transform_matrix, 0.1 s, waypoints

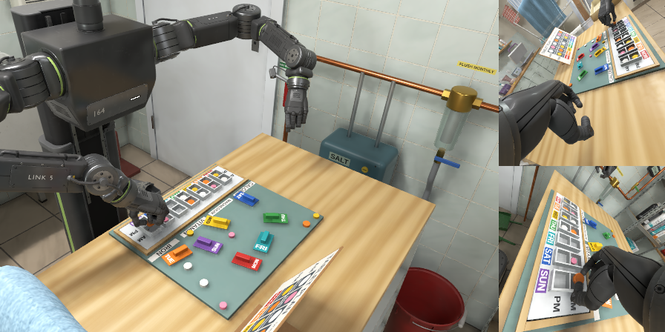R 390 -145 39, -1 -1 -100, 50 87 -1, 7, tips 15 25 90, 15 51 92, 6 37 57, -8 34 51, -18 34 46. L 469 315 132, 0 0 -100, -50 87 0, 10, tips 15 -24 91, 15 -55 92, 5 -36 62, -8 -34 55, -18 -33 50. Base. Camera 967 -589 699, -47 68 -57, 80 60 5
right matrix: -0.868 0.497 -0.006 0.390 0.497 0.868 -0.006 -0.145 0.002 -0.008 -1.000 0.039; gripper: 0.007; thumb: 0.015 0.025 0.090; index: 0.015 0.051 0.092; middle: 0.006 0.037 0.057; ring: -0.008 0.034 0.051; little: -0.018 0.034 0.046
left matrix: -0.867 -0.498 0.004 0.469 -0.498 0.867 -0.001 0.315 -0.003 -0.003 -1.000 0.132; gripper: 0.010; thumb: 0.015 -0.024 0.091; index: 0.015 -0.055 0.092; middle: 0.005 -0.036 0.062; ring: -0.008 -0.034 0.055; little: -0.018 -0.033 0.050
base: 0.000 0.000 0.000

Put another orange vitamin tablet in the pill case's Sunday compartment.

right matrix: -0.866 0.500 0.000 0.391 0.500 0.866 0.001 -0.145 0.001 0.001 -1.000 0.040; gripper: 0.004; thumb: 0.014 0.026 0.090; index: 0.015 0.049 0.090; middle: 0.006 0.037 0.058; ring: -0.008 0.035 0.052; little: -0.018 0.034 0.047
left matrix: -0.867 -0.499 0.005 0.470 -0.499 0.867 -0.002 0.316 -0.003 -0.004 -1.000 0.131; thumb: 0.015 -0.023 0.091; little: -0.018 -0.032 0.049
